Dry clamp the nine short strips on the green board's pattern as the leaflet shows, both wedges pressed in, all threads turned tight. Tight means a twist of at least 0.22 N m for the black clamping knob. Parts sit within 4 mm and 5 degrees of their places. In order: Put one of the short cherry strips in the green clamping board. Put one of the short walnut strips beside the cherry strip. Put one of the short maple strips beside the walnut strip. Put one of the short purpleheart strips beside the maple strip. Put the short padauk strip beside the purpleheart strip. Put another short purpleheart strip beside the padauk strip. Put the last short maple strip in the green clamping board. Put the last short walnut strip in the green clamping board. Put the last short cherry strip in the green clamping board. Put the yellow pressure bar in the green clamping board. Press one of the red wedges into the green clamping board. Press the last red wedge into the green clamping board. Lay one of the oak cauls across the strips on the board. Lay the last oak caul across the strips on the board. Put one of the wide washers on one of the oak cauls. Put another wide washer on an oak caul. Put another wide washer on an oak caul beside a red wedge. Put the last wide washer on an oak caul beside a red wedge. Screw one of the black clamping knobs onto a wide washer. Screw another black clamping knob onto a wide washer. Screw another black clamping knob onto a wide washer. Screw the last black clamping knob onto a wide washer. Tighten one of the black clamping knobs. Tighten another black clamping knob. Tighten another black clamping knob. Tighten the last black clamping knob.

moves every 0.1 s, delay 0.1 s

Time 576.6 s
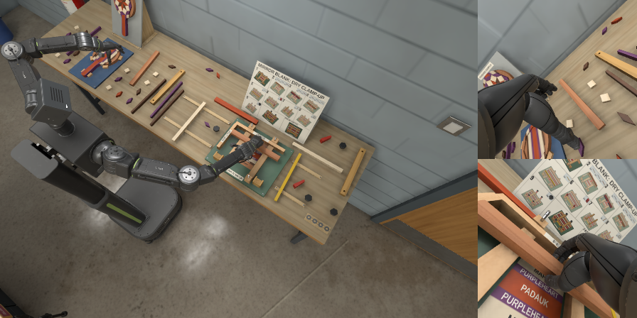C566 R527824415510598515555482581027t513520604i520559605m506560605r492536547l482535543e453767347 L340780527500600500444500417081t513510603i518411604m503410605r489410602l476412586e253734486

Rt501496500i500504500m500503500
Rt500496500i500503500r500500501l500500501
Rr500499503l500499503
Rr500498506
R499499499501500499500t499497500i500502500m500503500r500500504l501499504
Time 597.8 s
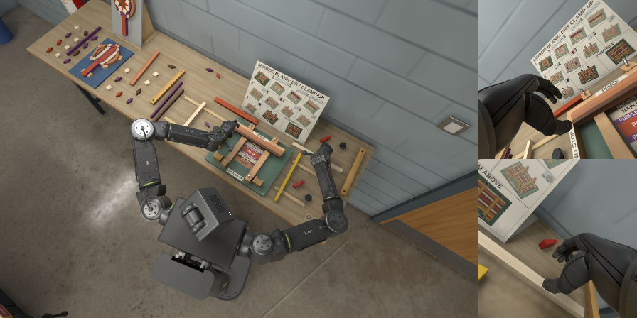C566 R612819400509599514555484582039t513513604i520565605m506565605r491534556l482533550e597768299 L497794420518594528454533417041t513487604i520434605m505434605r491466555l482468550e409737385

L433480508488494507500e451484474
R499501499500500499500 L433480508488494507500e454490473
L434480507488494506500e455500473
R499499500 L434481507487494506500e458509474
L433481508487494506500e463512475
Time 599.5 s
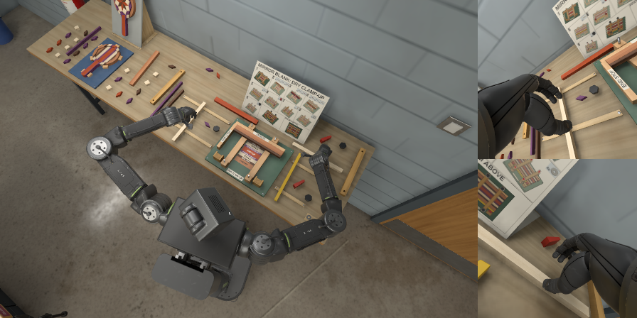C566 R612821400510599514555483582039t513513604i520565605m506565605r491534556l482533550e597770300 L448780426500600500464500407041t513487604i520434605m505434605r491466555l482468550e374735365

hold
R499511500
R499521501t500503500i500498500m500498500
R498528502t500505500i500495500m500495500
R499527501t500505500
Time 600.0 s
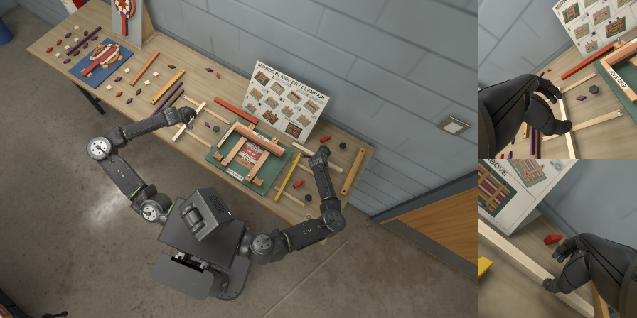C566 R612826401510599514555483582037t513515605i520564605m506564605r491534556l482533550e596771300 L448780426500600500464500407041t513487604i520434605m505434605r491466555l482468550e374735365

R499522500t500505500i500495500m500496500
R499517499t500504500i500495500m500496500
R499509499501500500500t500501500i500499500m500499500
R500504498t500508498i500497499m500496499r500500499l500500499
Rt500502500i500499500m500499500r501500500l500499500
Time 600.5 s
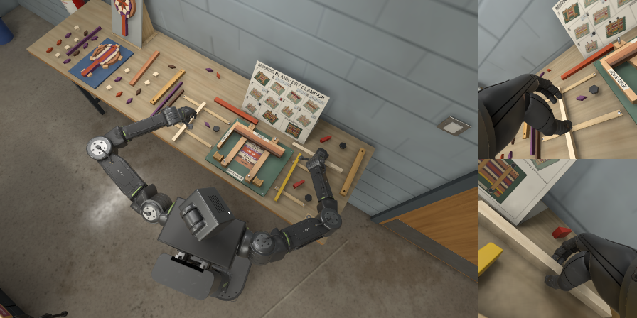C566 R611834401510598514555483582025t513520604i520558605m506558605r491534556l482533550e594776302 L448780426500600500464500407041t513487604i520434605m505434605r491466555l482468550e374735365

Rt500507498i500496499m500497499r500500498l500500499
Rt501511497i499494499m499495499r500500497l500500498
Rt502518494i499491498m499492497l501500498
Ri499491498r500500498l501500498
Ri499490497m500492497r500500498l501500498
Rt502516494m500491497r500500498
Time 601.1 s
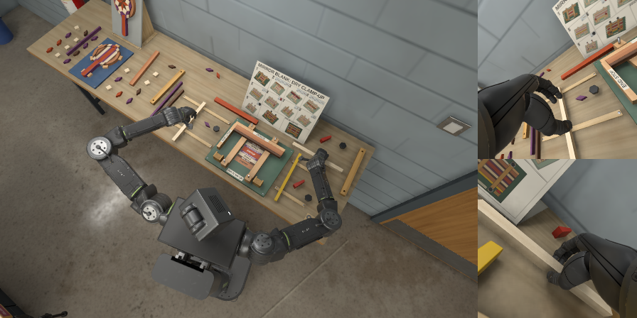C566 R611834401510598515555482582015t513527603i520555605m505555604r492534552l483533547e594776302 L448780426500600500464500407041t513487604i520434605m505434605r491466555l482468550e374735365

Rr500500498l500500498
Rr500500498
hold
Rr500501498l500501498
R499496499
R499481496500499500500e505488496
R499463490500498500500
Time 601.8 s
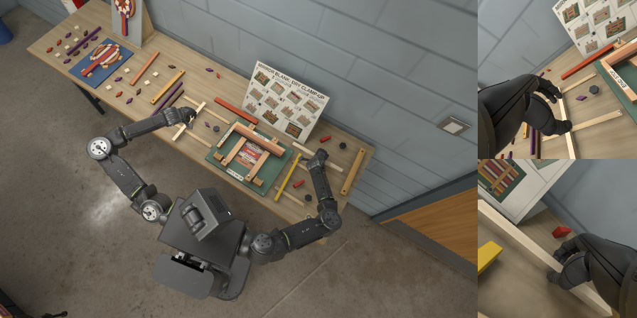C566 R611834401510598515555482582015t513527603i520554605m505554604r492534548l482534544e595775301 L448780426500600500464500407041t513487604i520434605m505434605r491466555l482468550e374735365

R498453477501495499500t501517494r500501499l500501499
R496452463502493499500
R495458450502490499500
R494463442502488499500
R494468438502487500500
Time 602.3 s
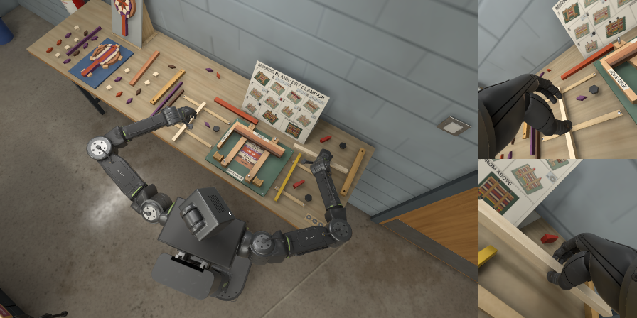C566 R610817391510598517549480585015t513526603i520554605m505554604r492535547l482535543e600767288 L448780426500600500464500407041t513487604i520434605m505434605r491466555l482468550e374735365

R493471440502487500500
R495480457
R496489477501495500500
hold
hold
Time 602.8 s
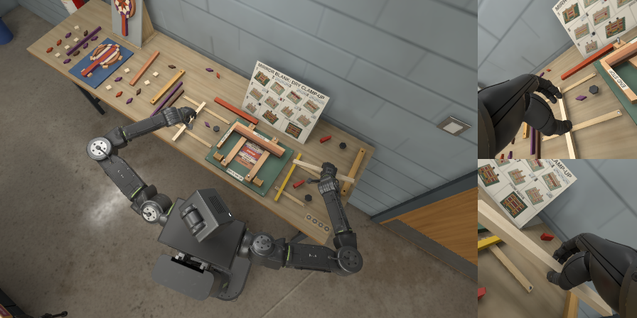C566 R608806370508597522535477591015t513526603i520554605m505554604r492535547l482535543e601759264 L448780425500600500464500407041t513487604i520434605m505434605r491466555l482468550e374735365

hold
hold
B501504499
B502511497
B503520494
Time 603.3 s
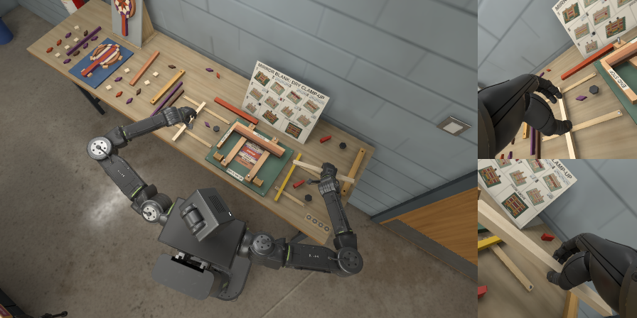C566 R608806369508597522535477591015t513526603i520554605m505554604r492535547l482535543e599759264 L448780426500600500464500407041t513487604i520434605m505434605r491466555l482468550e373735367

B504528492
B505536490
B506543487
B507549485
B508554484
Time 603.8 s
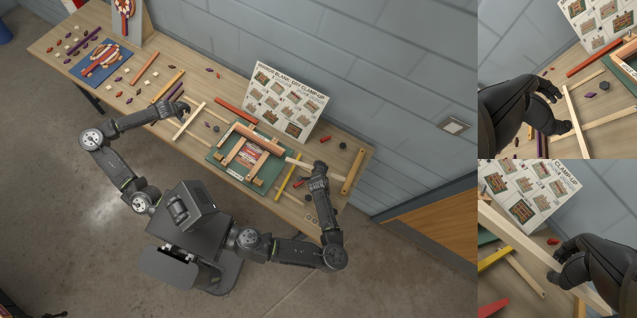C566 R597806373508597522538477590015t513526603i520554605m505554604r492535547l482535543e586759268 L439780435500600500461500408041t513487604i520434605m505434605r491466555l482468550e362735377

B509559483
R499499500 B510564481
B510567480
B511569480
B511570480
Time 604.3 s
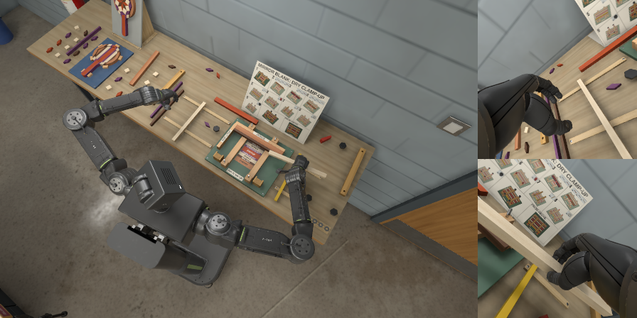C566 R572806382510597521544477587015t513526603i520554605m505554604r492535547l482535543e550759279 L419780455500600500454500411041t513487604i520434605m505434605r491466555l482468550e336735406

B511571479
B511570479
B511568480
B510565481
B509561482
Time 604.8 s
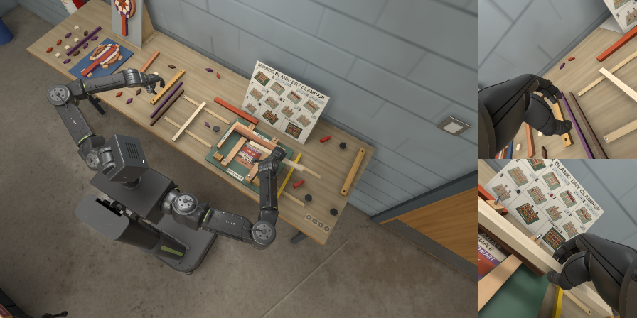C566 R549806392512597520550477583015t513526603i520554605m505554604r492535547l482535543e524759289 L402780476500600500448500414041t513487604i520434605m505434605r491466555l482468550e318735429

B508556484
B508551485
B507545487
B506538489
B504530491
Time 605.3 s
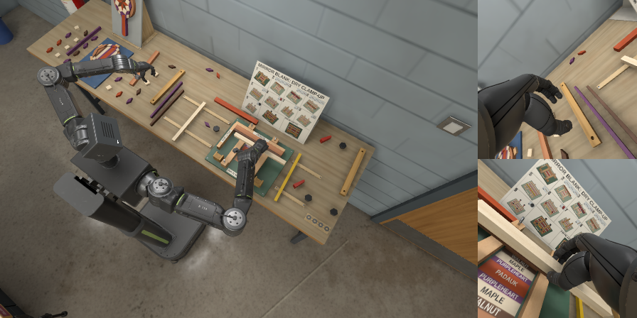C566 R530806402513597519555477580015t513526603i520554605m505554604r492535547l482535543e499759301 L388780494500600500443500418041t513487604i520434605m505434605r491466555l482468550e302735453

B503522493
B502515496
hold
hold
hold
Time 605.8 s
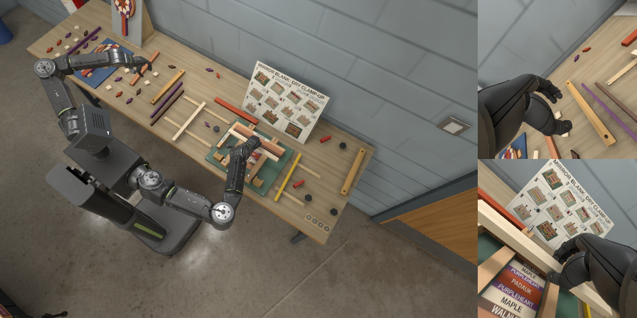C566 R523806406513597519557477579015t513526603i520554605m505554604r492535547l482535543e490759306 L383780501500600500441500419041t513487604i520434605m505434605r491466555l482468550e296735462

hold
hold
hold
hold
hold
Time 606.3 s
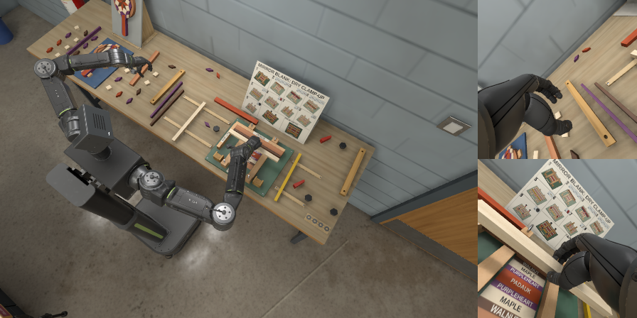C566 R524806406513597519557477579015t513526603i520554605m505554604r492535547l482535543e490759306 L383780501500600500441500419041t513487604i520434605m505434605r491466555l482468550e296735462

hold
R498515501498499501500
R496530502496498503500
R496539502
R497538501498499502500t501516495i499490497r499501500
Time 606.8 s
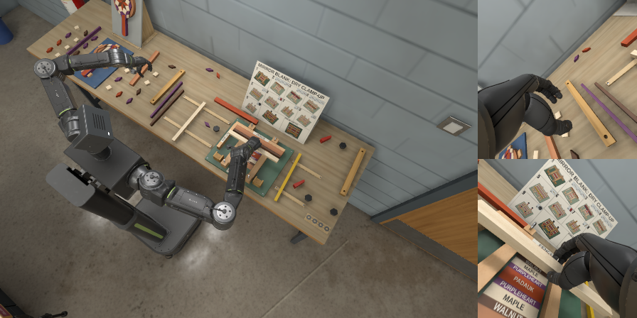C566 R523813406511598517556480580015t513526603i520554605m505554604r492535547l482535543e491761308 L383780501500600500441500419041t513487604i520434605m505434605r491466555l482468550e296735462

R498530501
R498522500
R496513501
R496507501t501514496i499494498m500494498
R497503501t500505499i500498500m500498500
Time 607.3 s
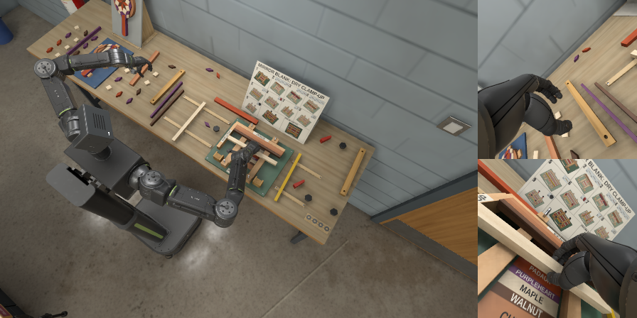C566 R522824407509598516556482581015t512525604i520553605m505554604r491536547l482535543e492764310 L384780501500600500441500419041t513487604i520434605m505434605r491466555l482468550e296735462

Rt500499500i500501500m500501500
Ri500501500m500501500
Rt500498500i500502500m500502500
Rt500498500i500502500m500502500
R499499499t500498500i500502500m500502500
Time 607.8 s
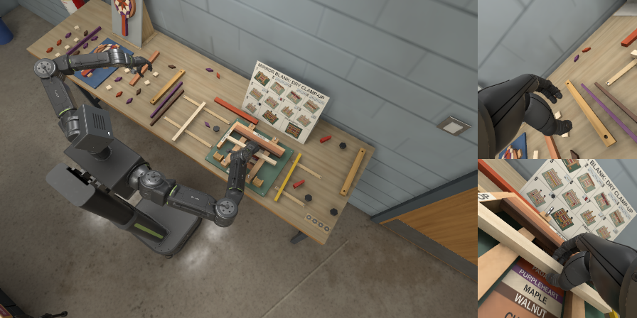C566 R522825407510598516556482581021t512523604i520556605m506557605r491536547l482535543e492764310 L384780501500600500441500419041t513487604i520434605m505434605r491466555l482468550e296735462

Rt501497500r500500501l500500501
Ri500502500r500498503l500499503
Rm500501500r500499503
R499499499501500499500t500497500i500503500m500503500r501498503l501498504
R499498499506500496500t500496500i500504500m500504500r500499505l500500503
R499496498511500492500
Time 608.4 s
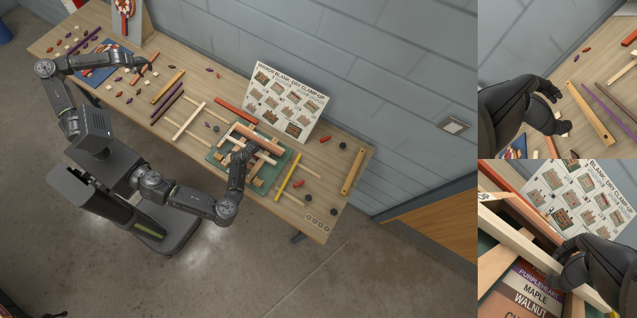C566 R522825407510598516556481581026t512520604i520559605m506559605r491534551l482534546e492764310 L384780501500600500441500419041t513487604i520434605m505434605r491466555l482468550e296735462

R499496497515500489500t500495500i500505500m500505500l500500501
R498495498516500488500i500504500l500500501
R498496499516499489500r500500501
R500496502515499490500l501500501
R504497508510499493500
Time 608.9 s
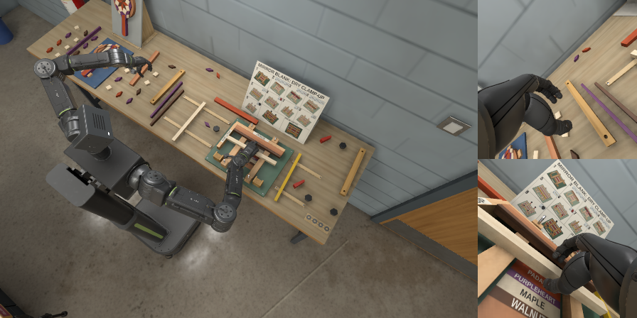C566 R523823408525590536551456574039t512514604i520565605m506565605r491533555l481534549e489765305 L383780501500600500441500419041t513487604i520434605m505434605r491466555l482468550e296735462

R508498514
R511499518l500499501
R512499518
R510499515
R507499511
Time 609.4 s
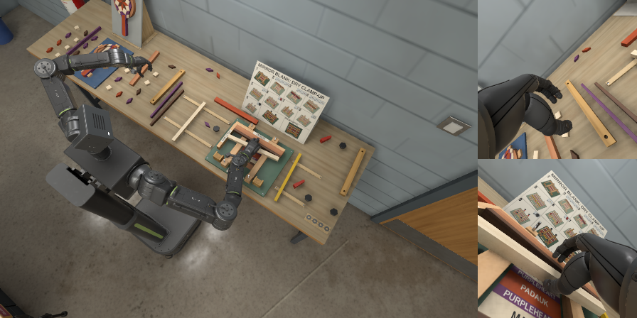C566 R527822414529586542548449571040t512513604i520565605m506565605r491533555l482533550e491769310 L384780501500600500441500419041t513487604i520434605m505434605r491466555l482468550e296735462

hold
hold
hold
hold
R496498495 L501504499500507499500t500497500i499503500m500503500
R493495491 L504509498501515498500t500495500i499505500m500505500
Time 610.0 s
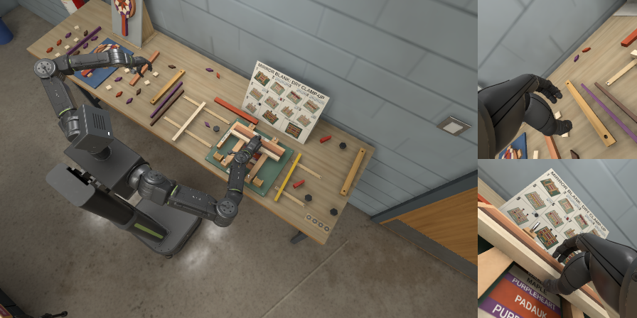C566 R528822416529586542548449571040t512513604i520565605m506565605r491533555l482533550e491770311 L384780501500600500441500419040t513487604i520434605m505434605r491466555l482468550e296735462

R492484489 L505513498501521497500t500495500i500505500m500505500
R493471490 L506513498501523497500t500496500i500505500m500505500
R495457494 L505513498500523497500t500497500i500505500m500505500
R496449497499500501500 L506513498500523497500t500497500
R491446501496501503500 L506514498500522497500t500499500i500501500m500501500
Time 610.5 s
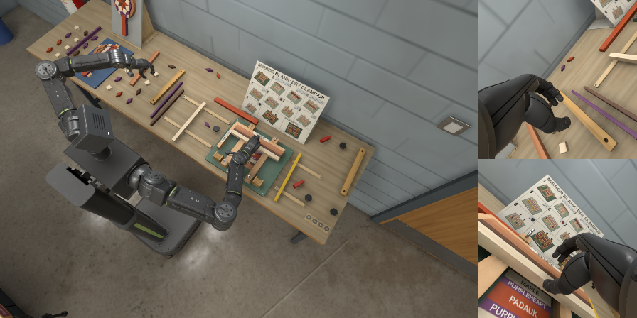C566 R526811413529586542548449571040t512513604i520565605m506565605r491533555l482533550e490763306 L386786500503600500419503441026t513481604i520442605m505442605r491466555l482468550e295740462

R482448504491501507500 L506514498501522496500t500495499i500503499m500503499
R472455506486500510500 L506514498501522496500t500499500i500501500m500501500
R466462507482500513500 L505514498501522497500t500497500i500502500m500502500
R463467507480500514500e510491527 L506514498500523497500t500491498i499505499m500504498r500500498l500499499e510504506
R462469507480500514500 L506513498500523497500t500500501i500499500m500499500r501500500l500500501e511506507
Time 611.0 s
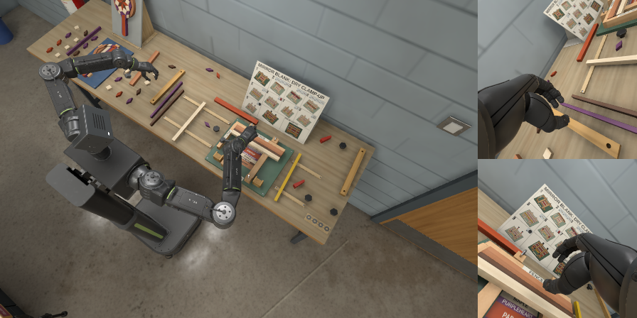C566 R516792414519595526555468577040t512513604i520565605m506565605r491533555l482533550e492759310 L389792500507600499405507471020t513477604i520445605m505445605r491466555l482468550e297743464

R463469508480500514500 L507513498501523497500r500500501e513507508
R465470507481500514500 L506513498501522497500r500500501
R475478505486500510500 L506513498501522497500t500502500
L506514498500523496500
R495496500 L507514498501523496500
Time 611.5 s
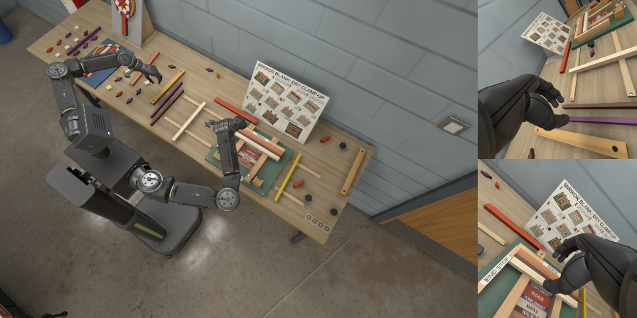C566 R502780417500600501558499582040t512513604i520565605m506565605r491533555l482533550e496755323 L393798499511599496401511505021t513478605i520444605m505444605r492466556l482468550e302747467

L507514497501523497500
L507513497501522497500
L507515497500522497500
L506523498500522497500
L506533498501520497500e527517508
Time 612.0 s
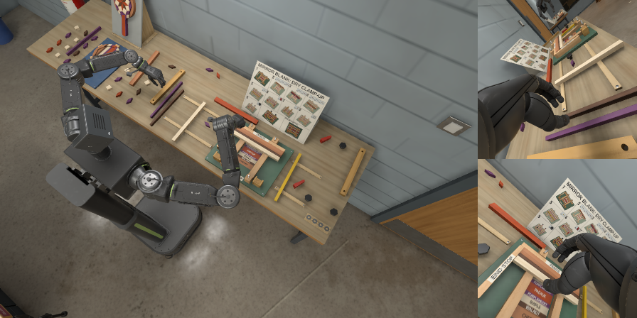C566 R502780417500600500558500581040t512513604i520565605m506565605r491533555l482533550e496755324 L396805498514599492409516538022t513478604i520444605m505444605r492466556l482468550e311753471

L504542498501515498500e523519505
L502545498501509499500e520519504
L500533499
L499518499
hold
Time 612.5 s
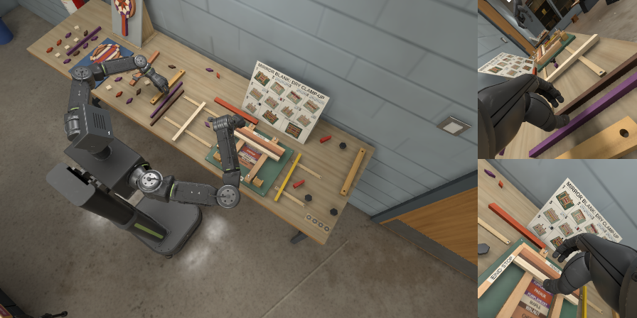C566 R502780417500600500558500581040t512513604i520565605m506565605r491533555l482533550e496754324 L397820498515598490417517553022t513478604i520444605m505444605r492466556l482468550e318760472

hold
hold
L499510499t500501500i500499500m500499500
L499520499t500497500i500502500m500502500
L499527498i500501500m500501500
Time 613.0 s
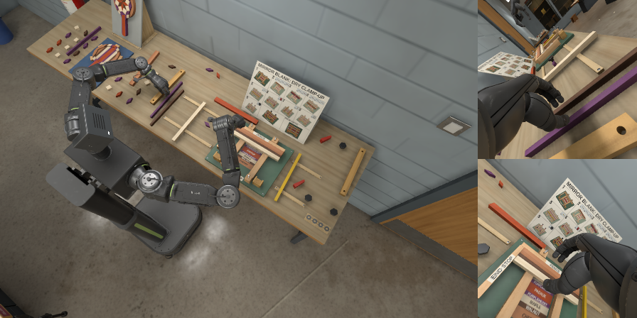C566 R502780417500600500558500581040t512513604i520565605m506565605r491533555l482533550e496754324 L397822498515599491417517553022t513478604i520443605m505444605r492466556l482468550e319761472

L499526499t500490498i500504499m500504499r500500498l501499498
L499521499t500498500i500503500m500503500r500499500l501500500
L499516499t500494498i500503499m500503499r500500499l500500499
L499509499t500502501i500500501m500500501r500500501l500500501
Lt500498500i500501500m500501500
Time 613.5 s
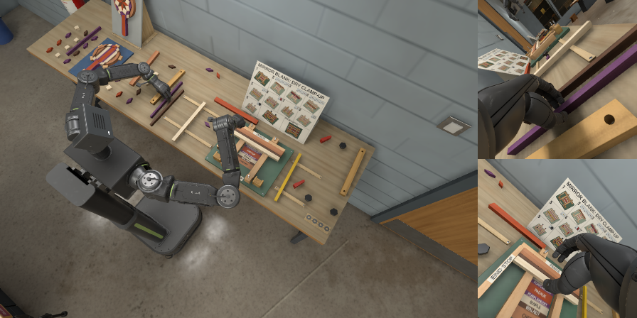C566 R502780417500600500558500581040t512513604i520565605m506565605r491533555l482533550e496754324 L397833498514598491417517553011t513471603i520448605m505448605r492466555l482467550e321767472

Lt501493498i499504499m500504498r500500498l500499498
Lt501485495i499508498m500508497l501500498
Lt502483493i499508497m499509496l501500498
Li499508497r500500498l501500498
Lt502484493i499508497r500500498
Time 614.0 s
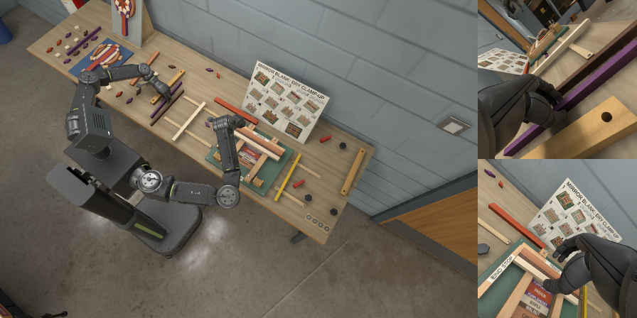C566 R502780417500600500558500581040t512513604i520565605m506565605r491533555l482533550e496754324 L397834498514599491417517553007t513469603i520449605m505449604r492466553l483467548e321767472

Lt501484494m500508497r500500498l500500498
Li499509497r500500498l500500498
hold
Lr500500498l500500498
L500496499
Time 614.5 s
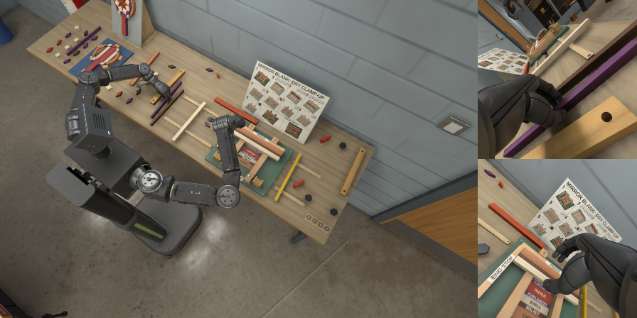C566 R502780417500600500558500581040t512513604i520565605m506565605r491533555l482533550e496754324 L397834498514599491417517553007t513469603i520449605m505449604r492466550l482467545e321767472

L502481498500499501500
L506465497500497502500r500499499l500499499
L515460495501491505500
L523465493502486508500
L530476492503483511500
